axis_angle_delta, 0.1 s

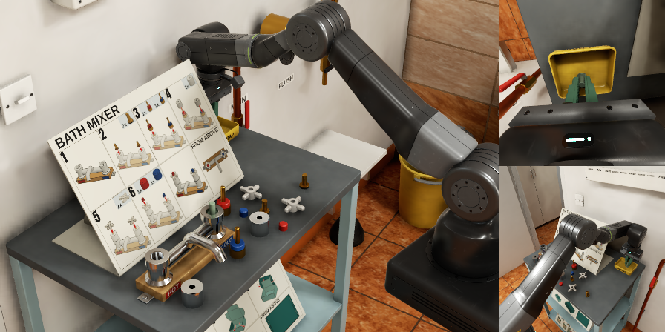R 779 54 34, -1 7 -100, -18 98 7, 10. Base. Camera -501 1161 1046, 59 -58 -56, -70 -72 0

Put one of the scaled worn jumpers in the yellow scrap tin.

position: 0.0 0.0 0.0; rotation: -0.72 0.70 0.06 0.2; gripper: 2.4
base: 0.0 0.0 0.0
